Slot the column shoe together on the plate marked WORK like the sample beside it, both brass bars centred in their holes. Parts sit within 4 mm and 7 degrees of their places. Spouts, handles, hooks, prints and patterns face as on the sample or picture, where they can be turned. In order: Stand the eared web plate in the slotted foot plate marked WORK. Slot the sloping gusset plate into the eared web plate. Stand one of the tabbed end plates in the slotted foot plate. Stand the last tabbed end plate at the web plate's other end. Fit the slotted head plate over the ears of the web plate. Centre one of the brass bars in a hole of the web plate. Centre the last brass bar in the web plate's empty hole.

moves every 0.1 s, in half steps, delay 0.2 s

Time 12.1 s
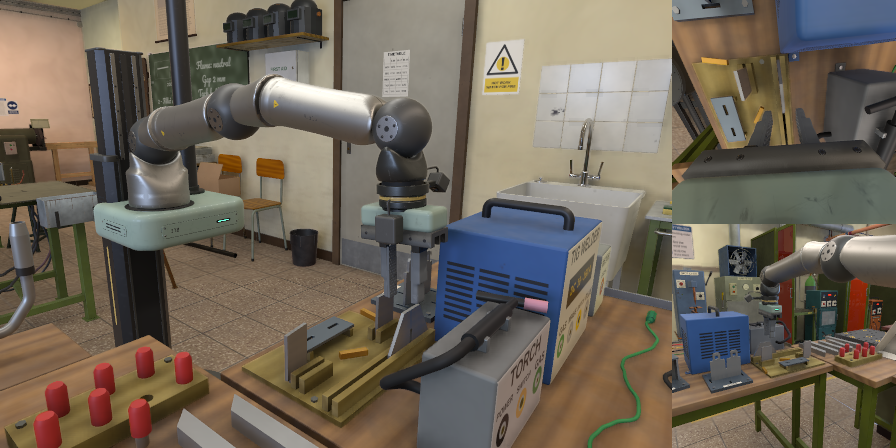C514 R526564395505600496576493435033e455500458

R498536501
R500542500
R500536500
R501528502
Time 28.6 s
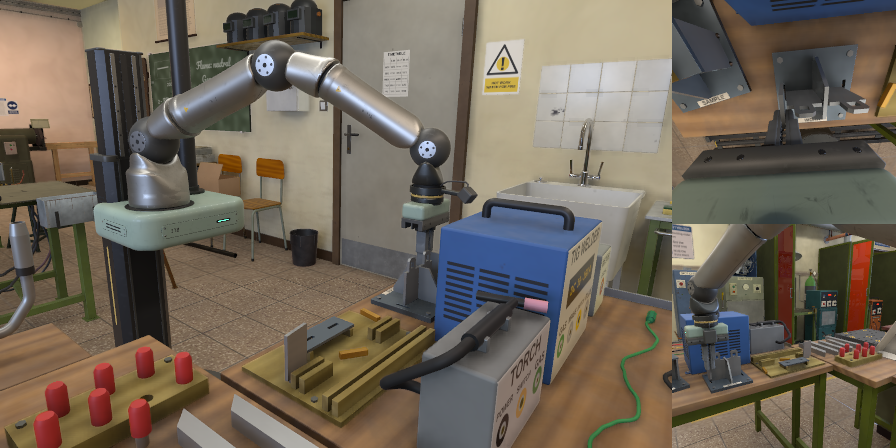C514 R546575464500600500436500423004e470477492

hold
R500502500
R499504498
R499508498
R499510498
R499510498
R499508498
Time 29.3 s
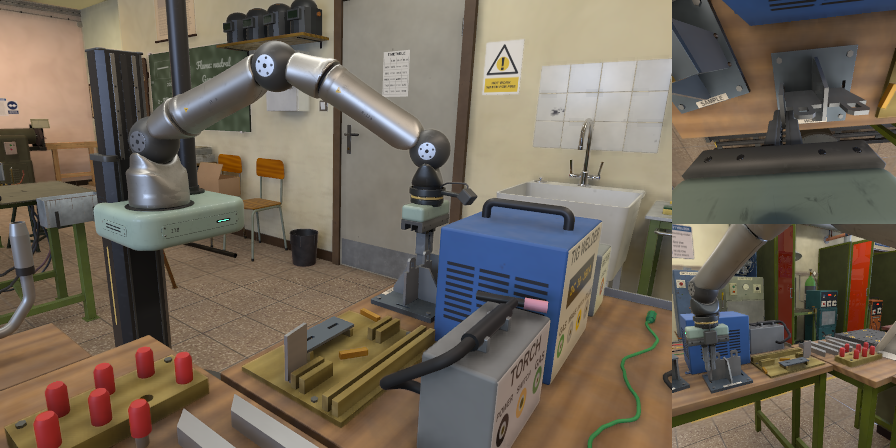C514 R546576463500600500436500423004e470477492

R500510500
R500514500
R500516500501500502500
R502500499500500500500
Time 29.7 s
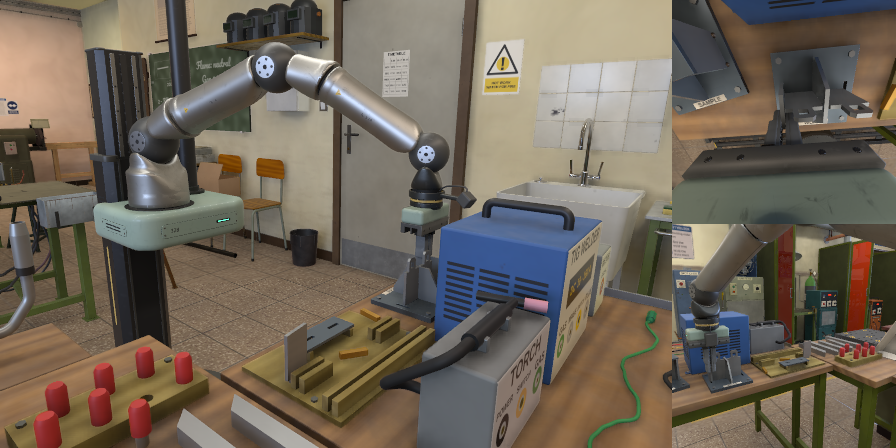C514 R546577463501600499436500423004e470478492

hold
R500500500500500500500
hold
hold
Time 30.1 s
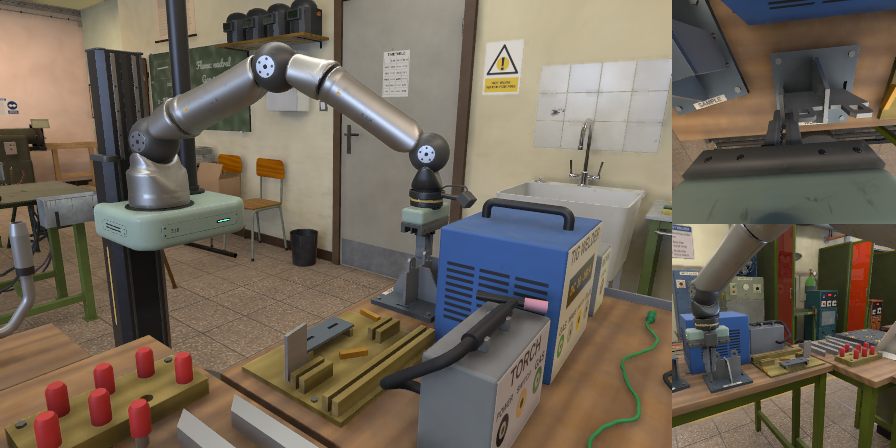C514 R546577463501600499436500423004e470477492

hold
R501490502501500502500
R501482502
R503486501
R503494501
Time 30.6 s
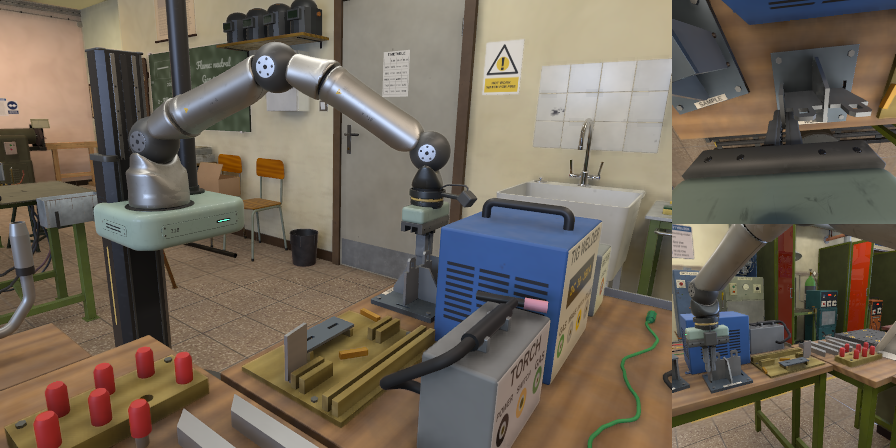C514 R546576463500600500436500423004e470477492

hold
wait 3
R499502498
R496508498
R496510498
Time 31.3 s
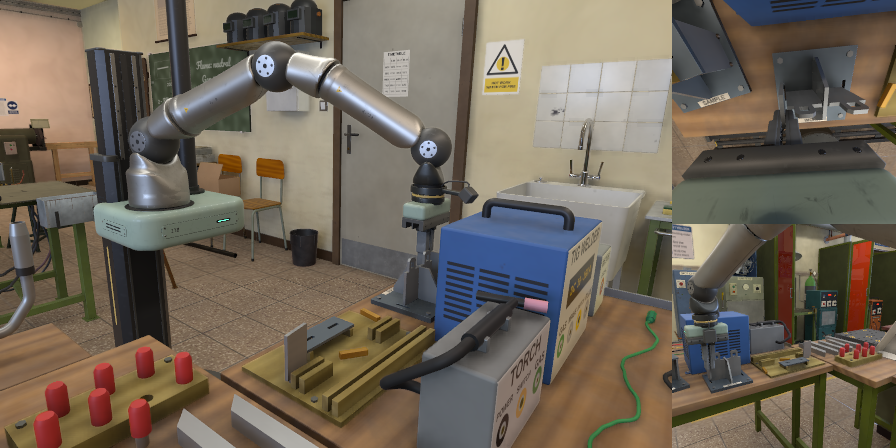C514 R546575464500600500436500423004e470477492

R500510500
R502510499
R500510500
R500510500
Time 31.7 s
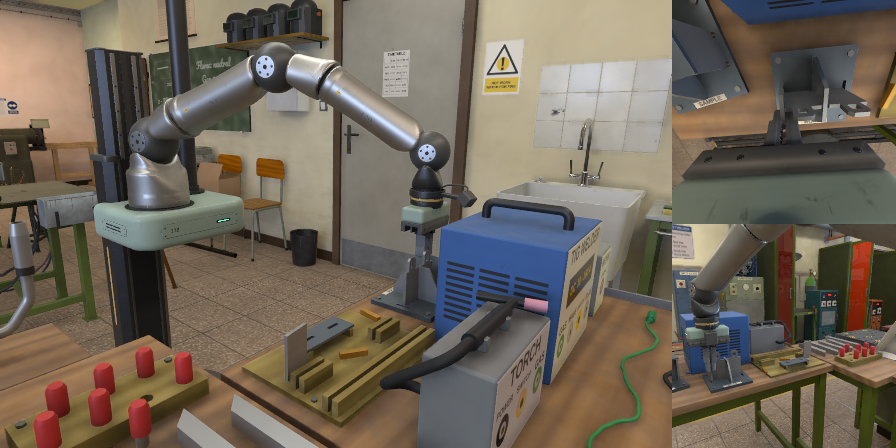C514 R546577463500600500436500423004e470478491

R500510500
hold
hold
R500502500500500500521
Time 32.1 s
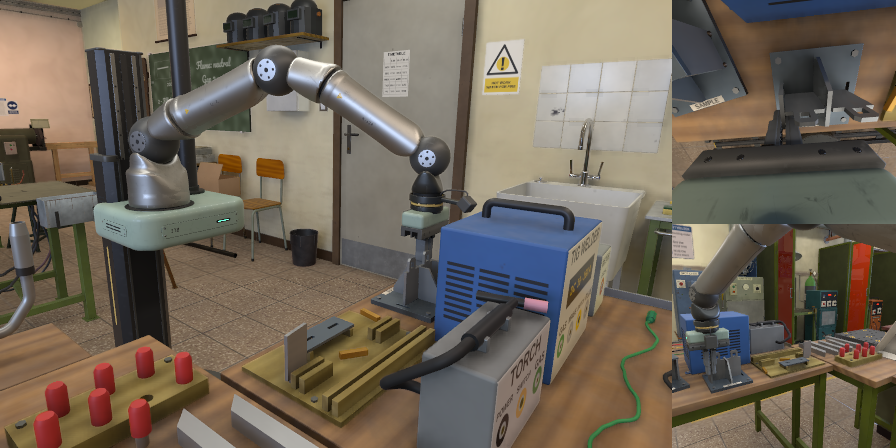C514 R546579463500600500436500423004e470479491

R500498500
R500480500
R499462498
R487454492
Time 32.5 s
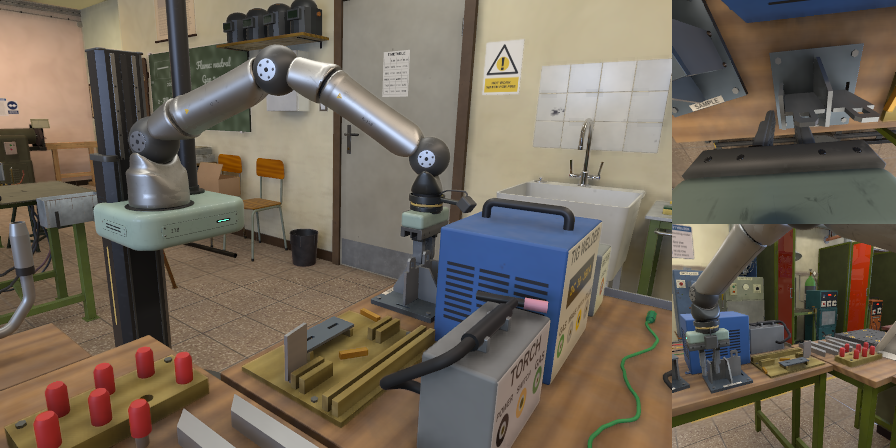C514 R546579463500600500436500423025e470479491

R472454480500504500500
R440464459500514500500
R415478440500528500500
R400486428501546502500
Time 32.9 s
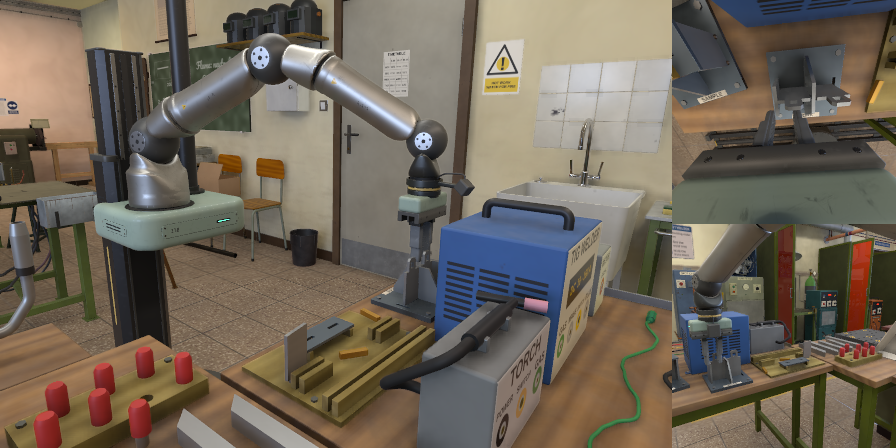C514 R543569461500600500435500424025e467472491

R396490426501558502500
R399490419500566500500
R404490413500570500500
R416492405500570500500
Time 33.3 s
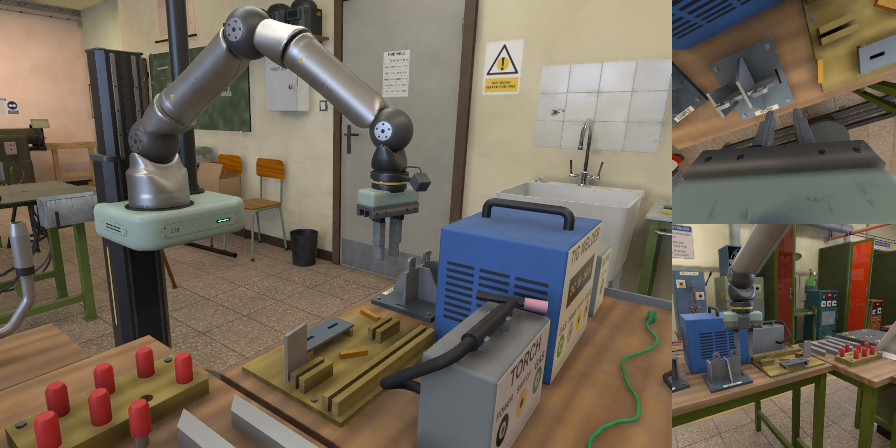C514 R519566444500600500411500454025e454459486

R424492397500568500500
R436492389500568500500
R447492384501568502500
R458494379501560502500
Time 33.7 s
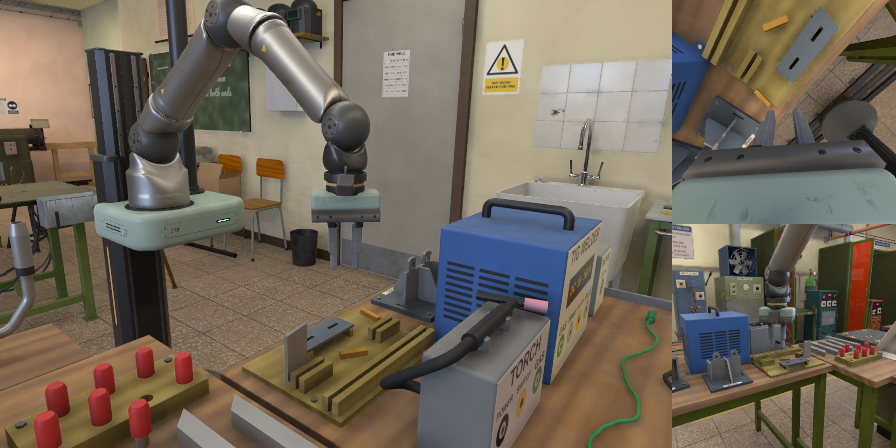C514 R503564425501600500400501500025e449457480

R465496378500550500500
R470502389497534499500
R477510409498518501500
R488514447500508500500
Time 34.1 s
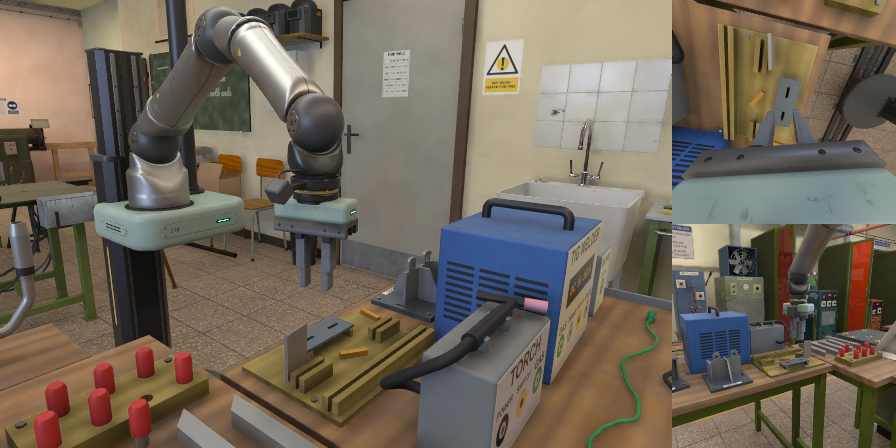C514 R493562399500600501410500544025e448468468

R495516479
hold
hold
hold
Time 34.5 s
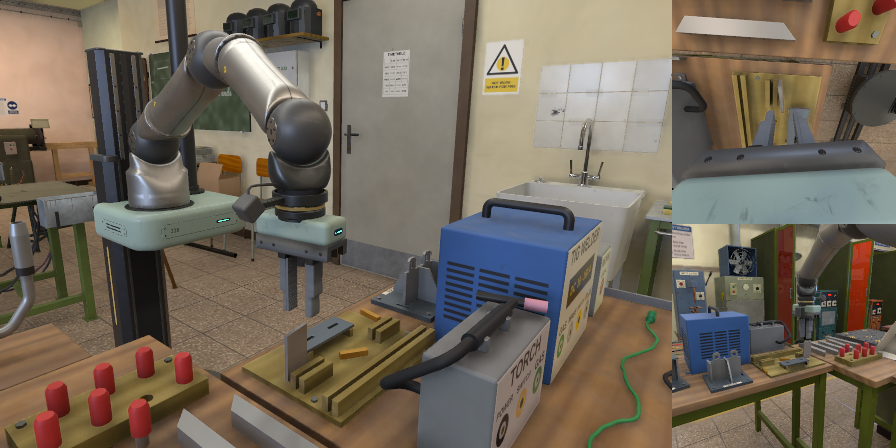C514 R490565386500600500415500552025e447478460

hold
hold
R503520501
R503540501
R503550501
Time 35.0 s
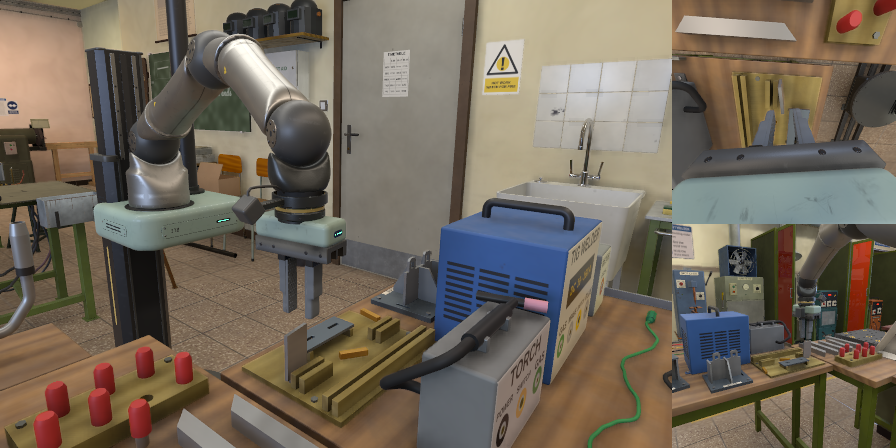C514 R490565386500600500415500552025e447478460

R500544500
R500532500
R500518500
hold
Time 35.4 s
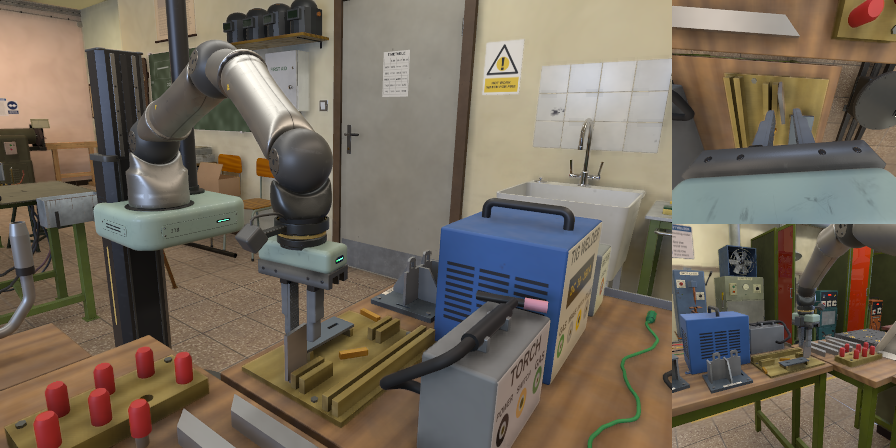C514 R490575386500600500415500552025e448483458

hold
hold
R499500498500498500475
hold
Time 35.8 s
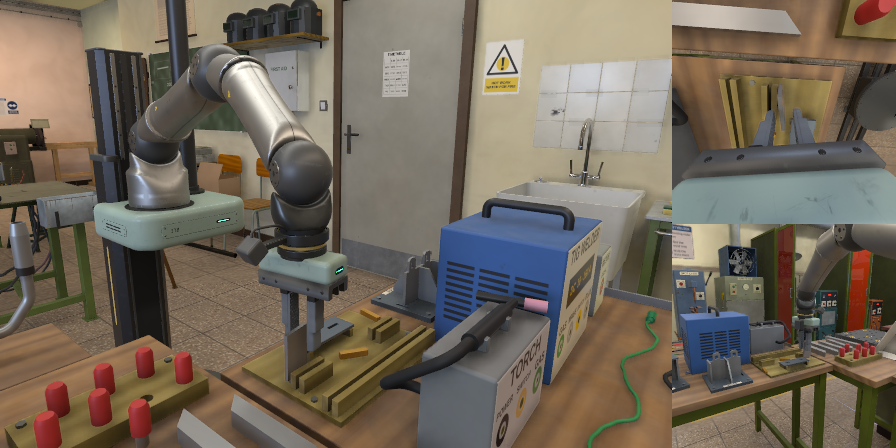C514 R490577386500600500415500552025e448483458

R500500500500500500500
hold
R500498500
R500482500
R501464502
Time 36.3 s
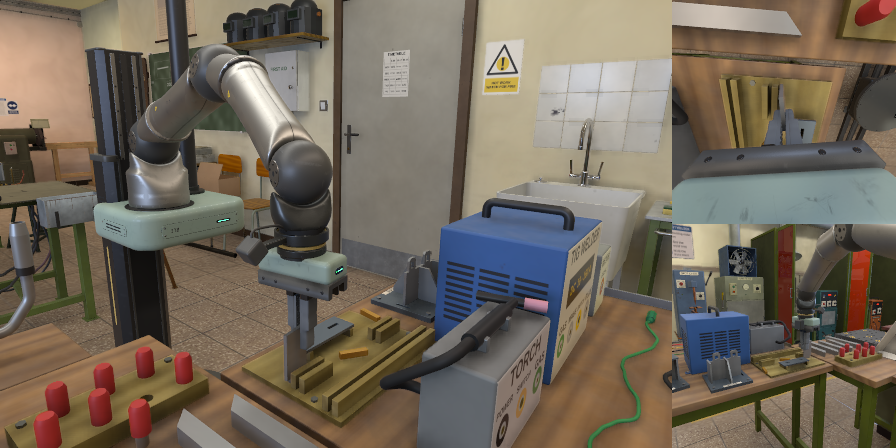C514 R490577386500600500414500552004e448483458

R509454513500498500500
R521454531500490500500
R540466558500472500500
R553480578500454500500
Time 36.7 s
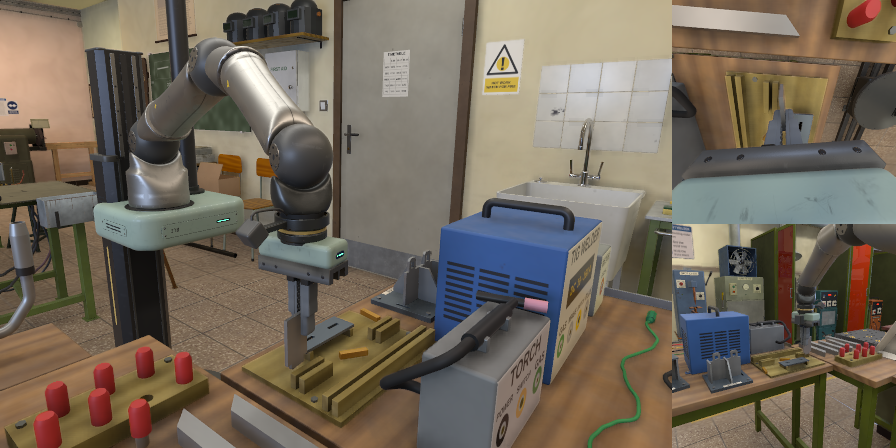C514 R491571387500600500414500551004e448480459

R559492586500440500500
R555496584500430500500
R553498580500428500500
R553502578500430500500
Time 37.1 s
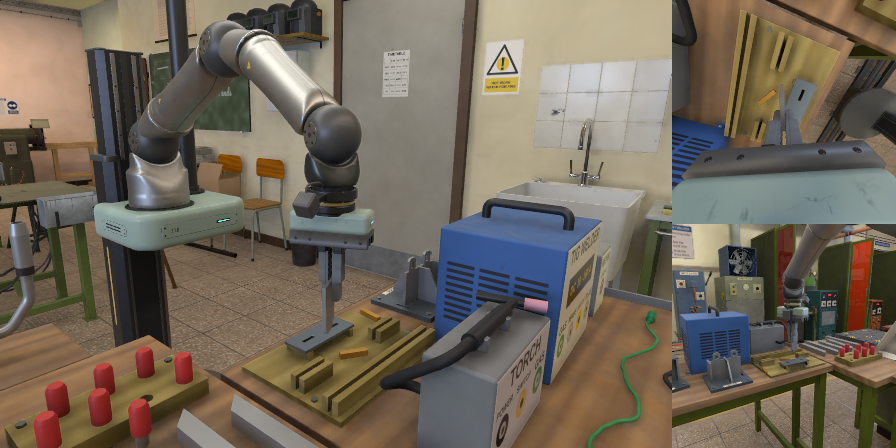C514 R502566402500600500402500521004e451471468

R554504579500430500500
R554506579500428500500
R557508582500430500500
R557514582500436500500
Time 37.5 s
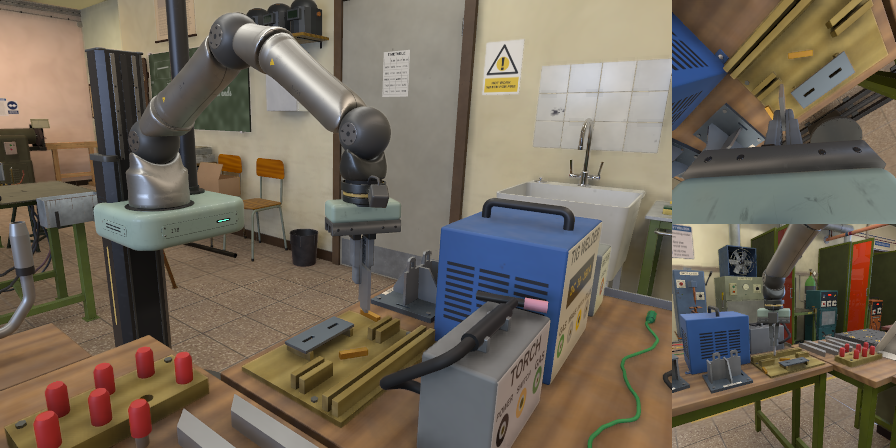C514 R513566420500600500406500467004e454467475

R553522578500452500500
R544528564500470500500
R527526540500486500500
R511520516
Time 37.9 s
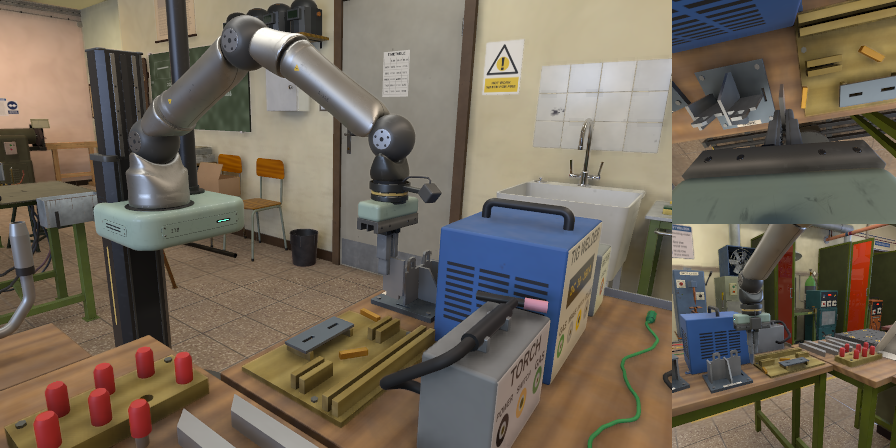C514 R527570440500600500433500426004e460469482

R502510503
hold
hold
hold
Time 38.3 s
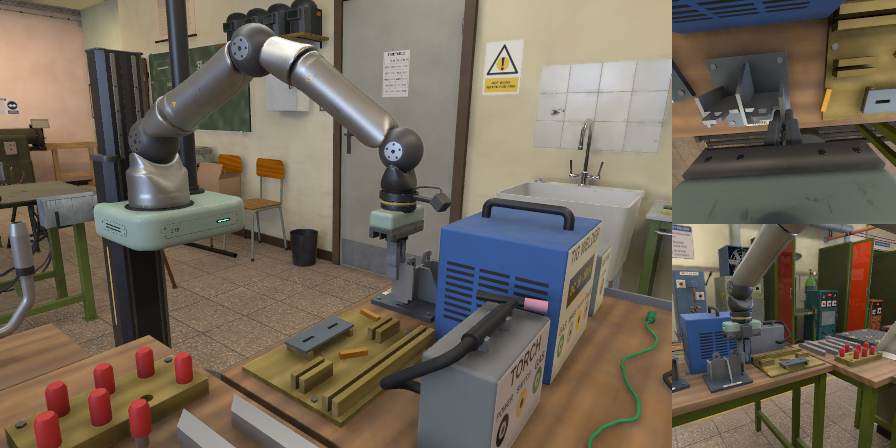C514 R529574443500600500436500423004e461470482

R502502499
R502506499
R503508501
R503508501
R502510499
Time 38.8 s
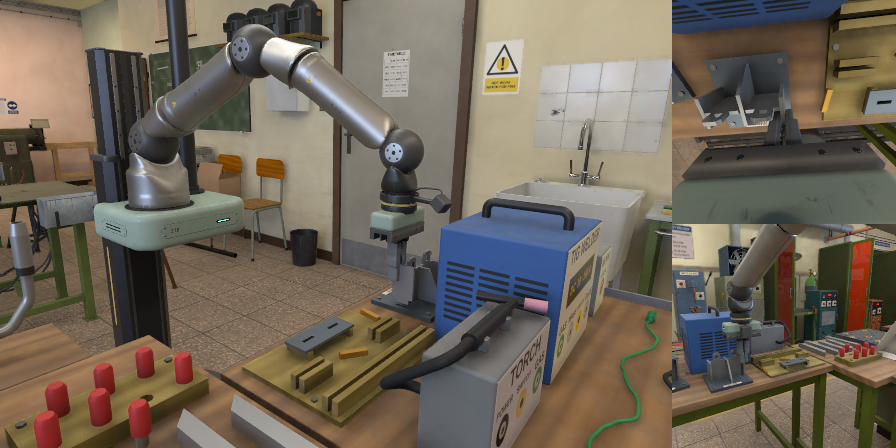C514 R529575443500600500435500424004e461471482

R500510500
R500510500
R500510500
R500508500
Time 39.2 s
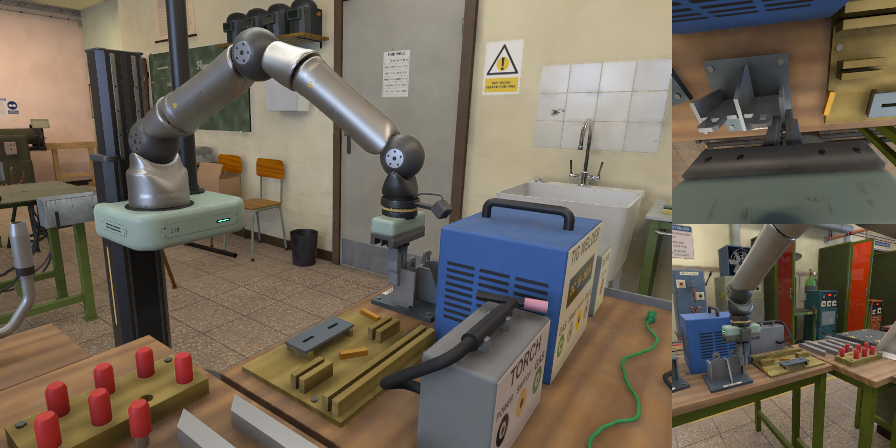C514 R530577443500600500435500424004e462472482

hold
hold
R500502500500500500540
R500498500500500500540
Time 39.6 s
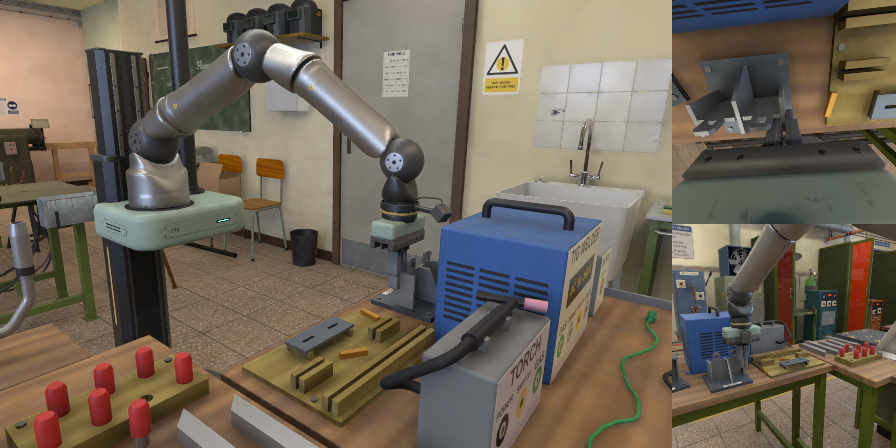C514 R530579443500600500435500424004e462473482

R500482500500500500540
R499464498
R493456493500498500500
R483458482500492500500
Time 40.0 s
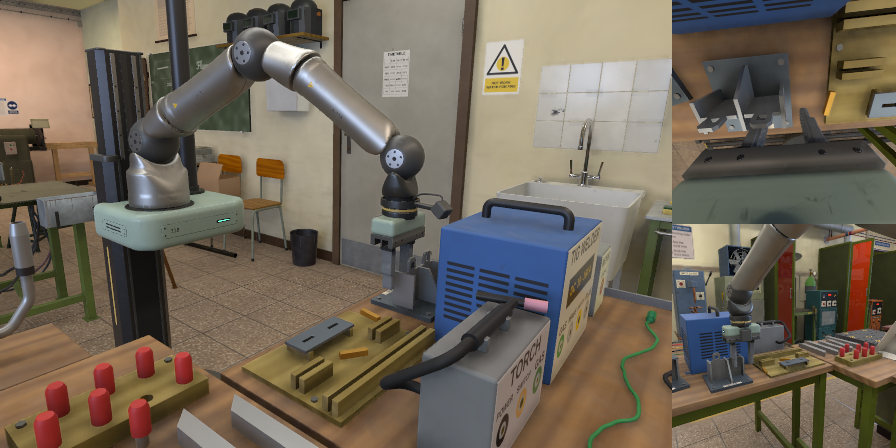C514 R530575443500600500435500424059e461471482

R464472462500470500500
R448490446500446500500
R447500444500432500500
R453502450500426500500
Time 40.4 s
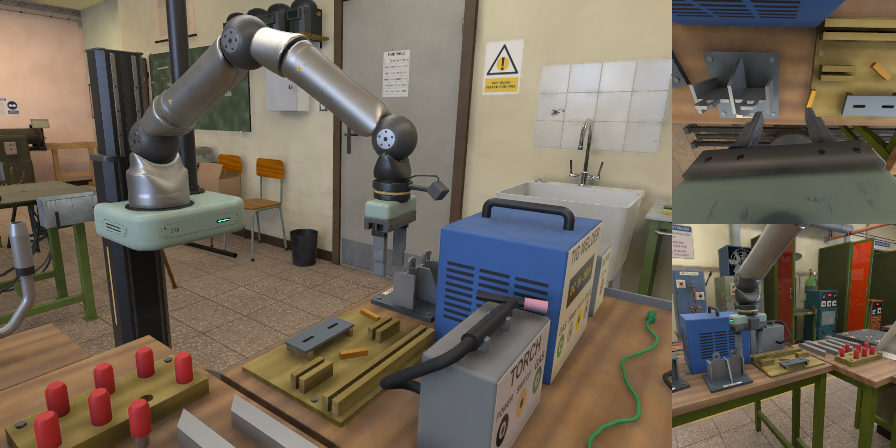C514 R522569435500600500454500411059e455466478

R457502452500424500500
R456504453500424500500
R454506454500424500500
R456506453500424500500
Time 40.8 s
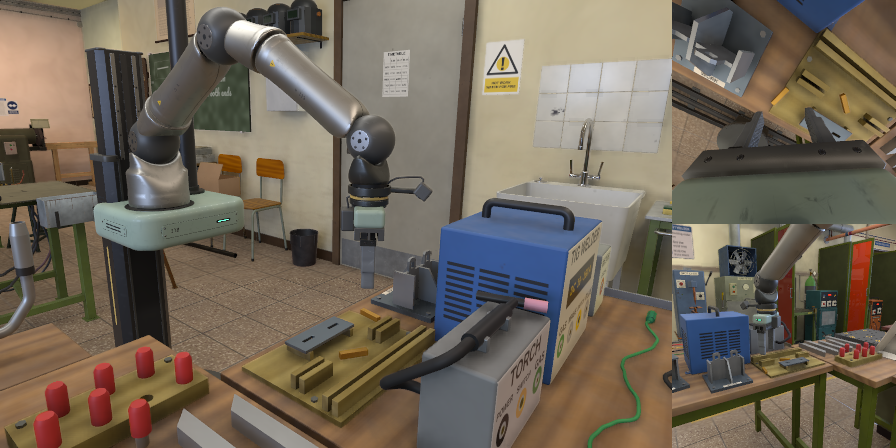C514 R512569424500600500510500400059e447466468

R456508453500424500500
R453510450500426500500
R451514446500440500500
R453520450500458500500
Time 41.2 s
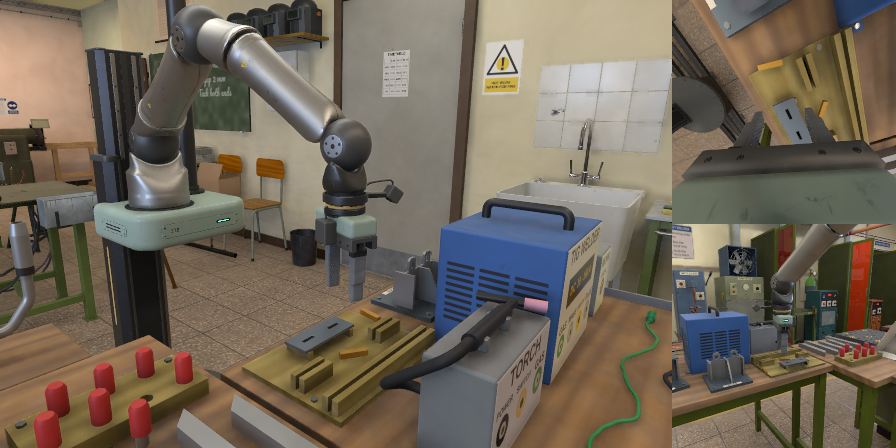C514 R504571415500600500557500418059e440467462

R470520470500478500500
R489516488
R499508498
hold
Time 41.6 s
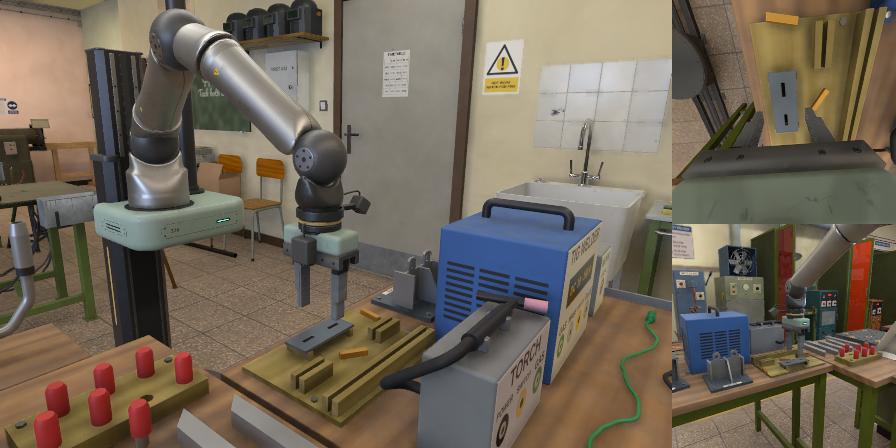C514 R496575407500600500577500436059e434471454

hold
hold
R500516500
R502532499
R503536501
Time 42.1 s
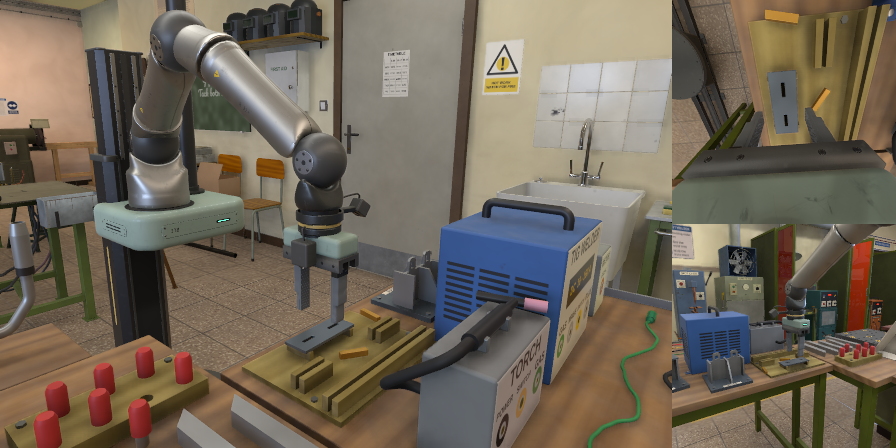C514 R495576406500600500577500436059e434471454

R501530502
R500522500
R500514500
R500506500
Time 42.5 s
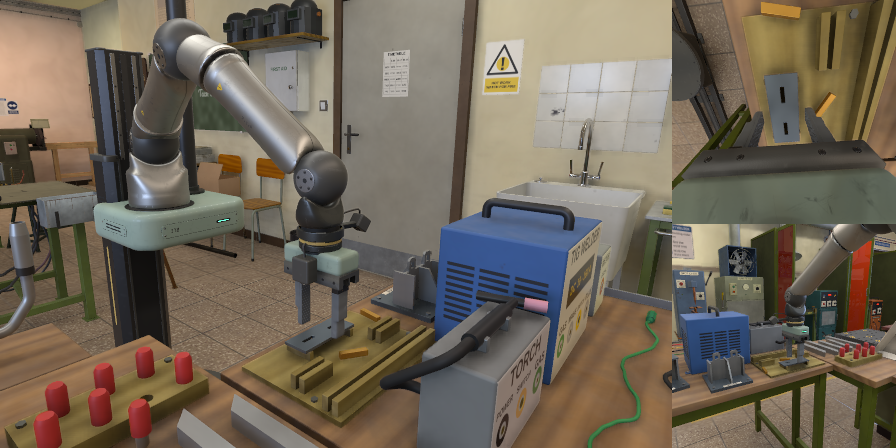C514 R496583406500600500577500436059e435475453

hold
hold
R500500500500500500460
R500500500500500500460
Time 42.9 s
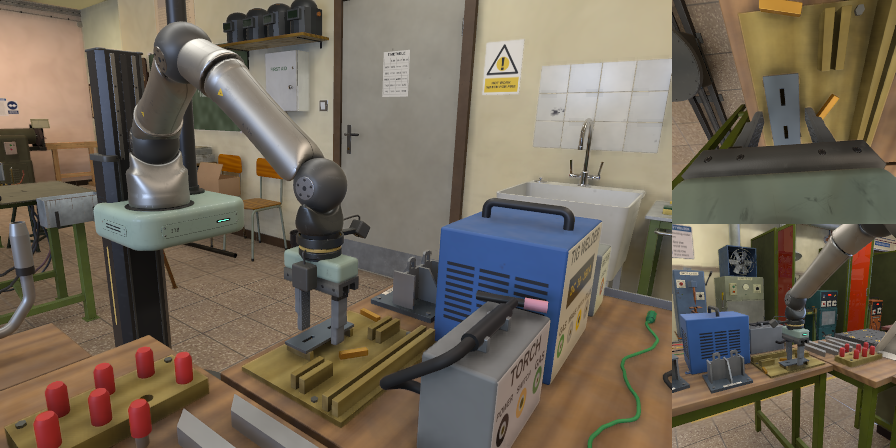C514 R496584406500600500577500436059e436476453

R500500500500500500460
R500500500500500500490
R501490502500500500490
R501470502500500500490
R509442506
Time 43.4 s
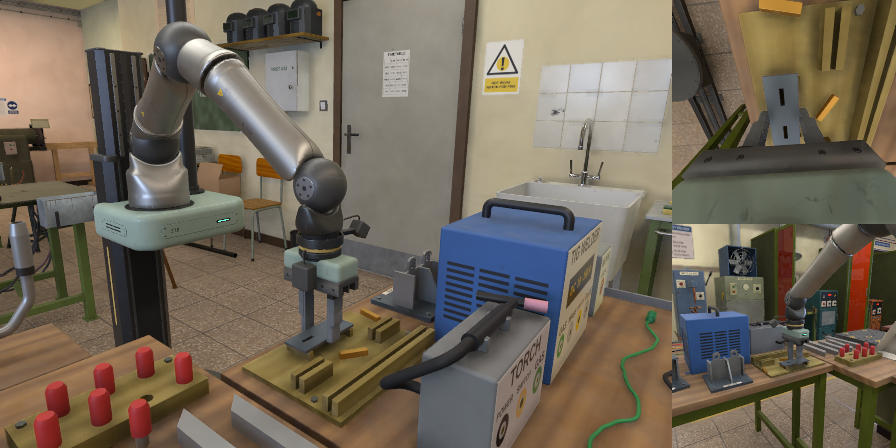C514 R496584406500600500577500436043e435475453

R519416516
R535408534
R552420551
R567442566
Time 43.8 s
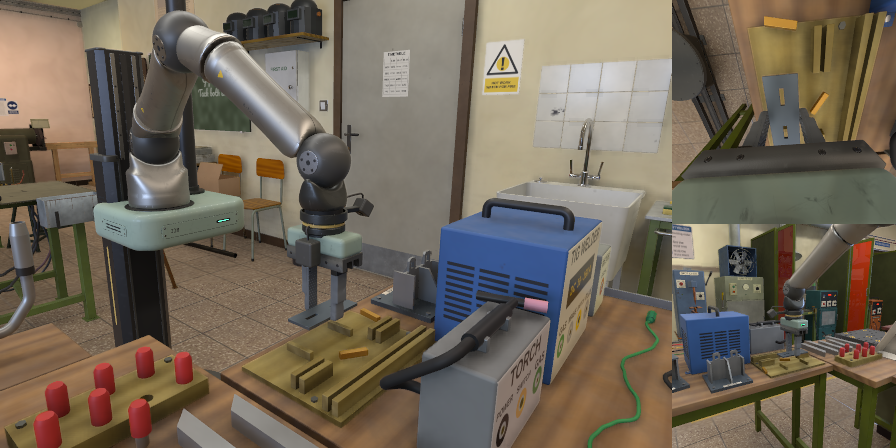C514 R499570409500600500576500436043e435467458

R577462573
R580480578
R583492579
R584500580
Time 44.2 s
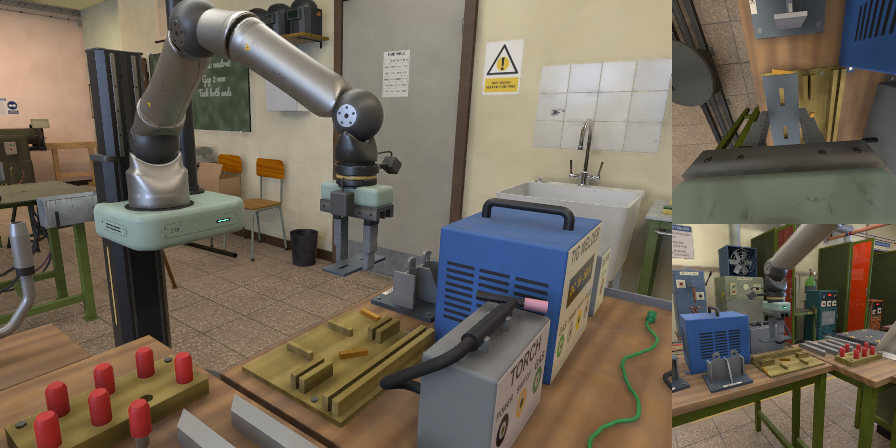C514 R511559422500600500577500436043e440464464

R583504582
R576506576
R567510566
R549512547
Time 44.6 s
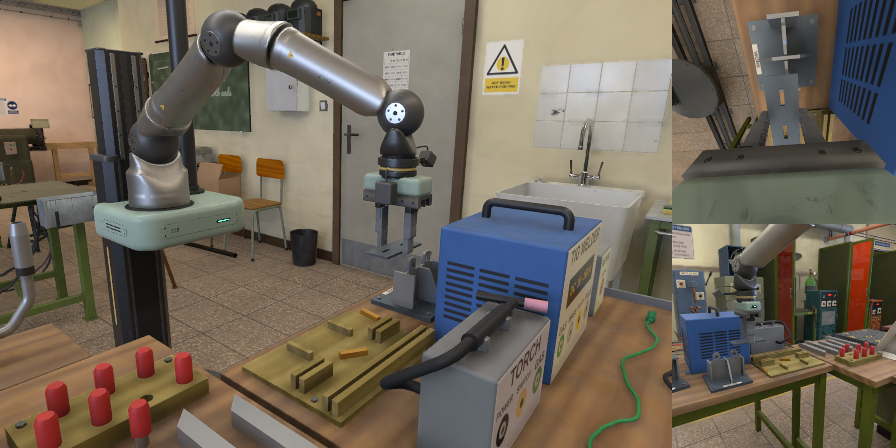C514 R532559442500600500577500436043e454469474

R524514525
R507510507
hold
R499500498
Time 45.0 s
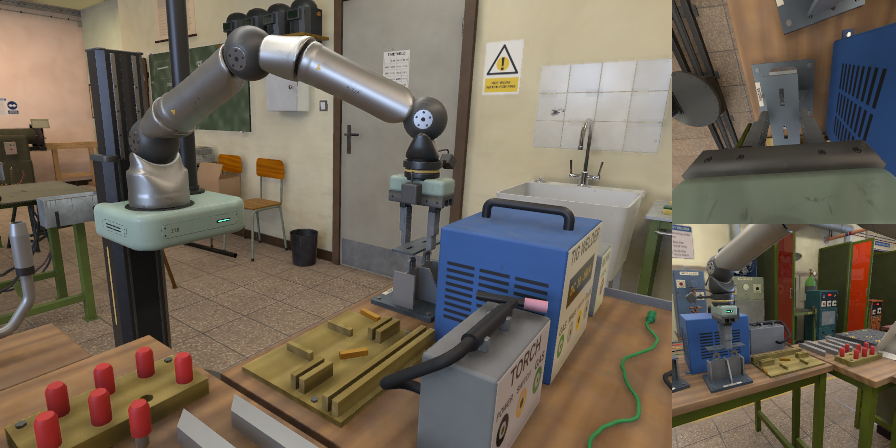C514 R540561451500600500577500436043e459473477

hold
hold
R500500500
R502504499
R503508498
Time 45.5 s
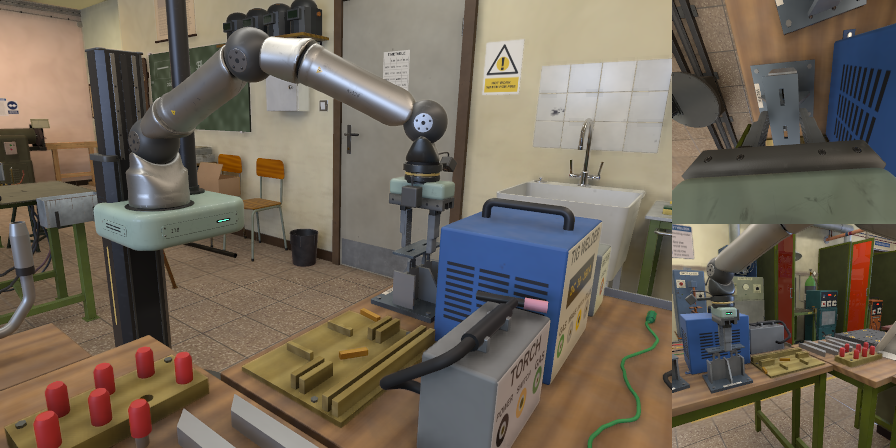C514 R540563450500600500577500436043e459473477

R502510499
R500510500
R500510500
R500510500
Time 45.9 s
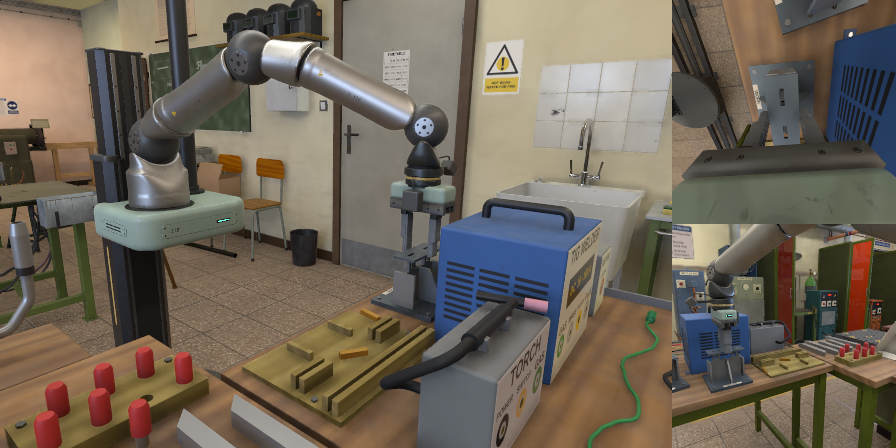C514 R541565450500600500577500436043e460475477

R500510500
R500510500
R500510500
R500510500
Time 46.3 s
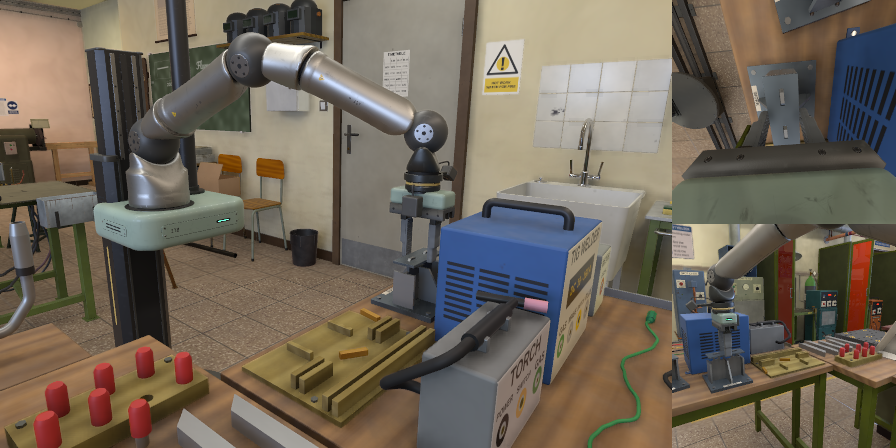C514 R541567450500600500577500436043e461476477

R500510500
R500510500
R500510500
R500506500
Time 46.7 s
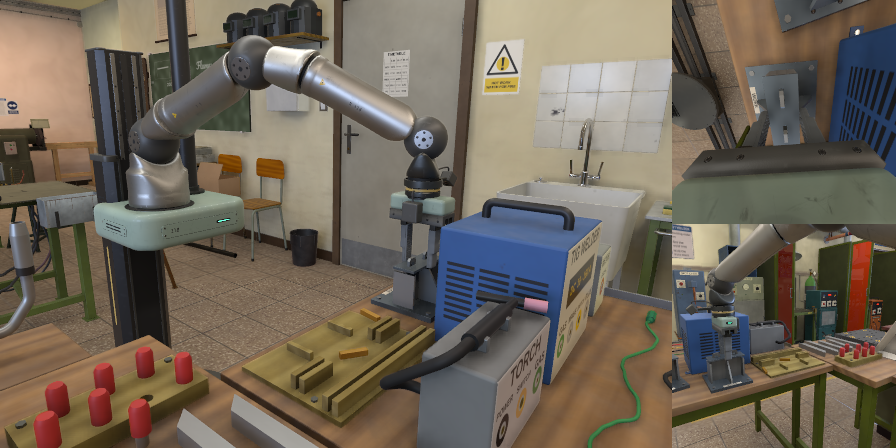C514 R541570450500600500577500436043e461477476

R500502500
hold
hold
R498502501500500500511
R498498501
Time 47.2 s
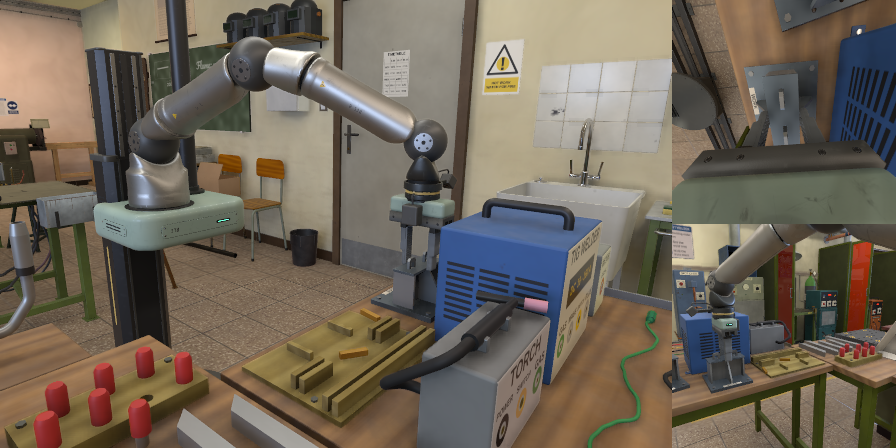C514 R541571450500600500577500436043e461478476

R497486495
R493474486500502500500
R474472462500508500500
R455480434500514500500
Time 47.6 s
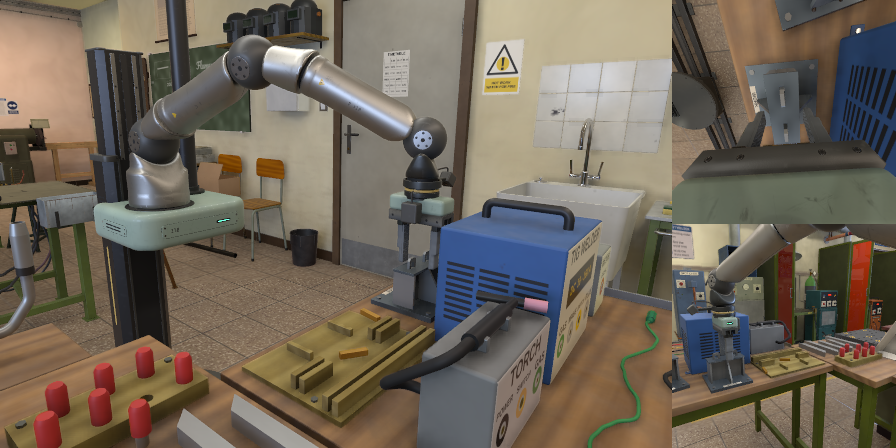C514 R540569449500600500576500436054e461477476

R441492414500522500500
R438500409500530500500
R436506406500534500500
R434510404500536500500
